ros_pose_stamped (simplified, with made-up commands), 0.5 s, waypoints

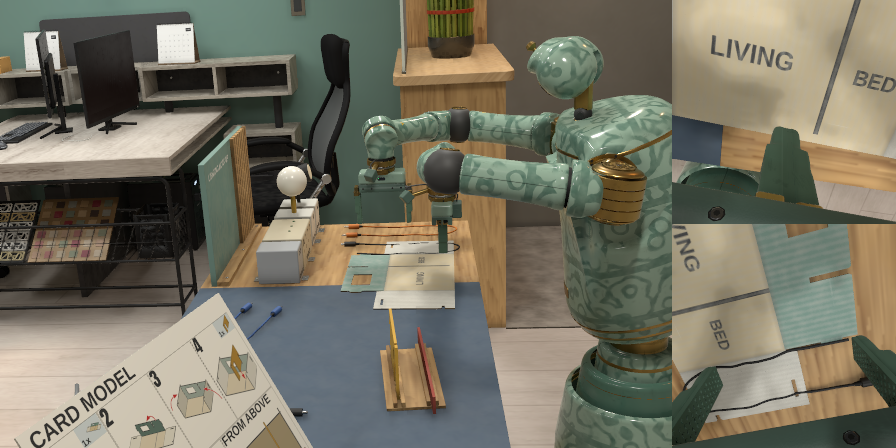R 573 -193 113, -1 -1 -100, 100 -2 -1, 110. L 432 -105 64, 0 0 -100, -3 -100 0, 0. Base. Camera 439 1790 740, 12 -94 -30, -99 -11 -6
right_pose: {position: {x: 0.5733, y: -0.1931, z: 0.1134}, orientation: {x: 0.715, y: 0.700, z: -0.008, w: 0.001}}
right_gripper: {position: 0.1100}
left_pose: {position: {x: 0.4316, y: -0.1051, z: 0.0637}, orientation: {x: 1.000, y: -0.013, z: 0.001, w: 0.000}}
left_gripper: {position: 0.0000}
base: {forward: 0.0000, left: 0.0000, turn_left: 0.000}

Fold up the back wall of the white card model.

right_pose: {position: {x: 0.5732, y: -0.1931, z: 0.1133}, orientation: {x: 0.715, y: 0.700, z: -0.008, w: 0.001}}
left_pose: {position: {x: 0.4359, y: -0.1094, z: 0.0233}, orientation: {x: 1.000, y: -0.009, z: 0.004, w: 0.002}}
base: {forward: 0.0000, left: 0.0001, turn_left: 0.000}
